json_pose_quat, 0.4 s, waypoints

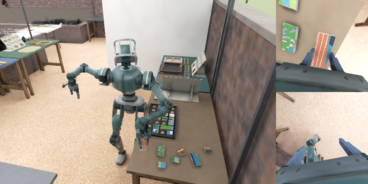R 198 -476 1044, -1 1 -100, -50 -87 0, 110. L 537 269 902, 2 -1 -100, 14 -99 1, 49. Base. Camera 1584 477 1983, -84 -20 -50, -22 97 -1
{"right": {"position": [0.198, -0.476, 1.044], "rotation": [0.003, -0.966, 0.259, 0.006], "gripper": 0.110}, "left": {"position": [0.537, 0.269, 0.902], "rotation": [0.003, 0.998, 0.070, 0.008], "gripper": 0.049}, "base": [0.000, 0.000, 0.000]}

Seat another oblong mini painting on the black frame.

{"left": {"position": [0.475, 0.269, 0.908], "rotation": [0.005, 0.903, 0.429, 0.004], "gripper": 0.041}}
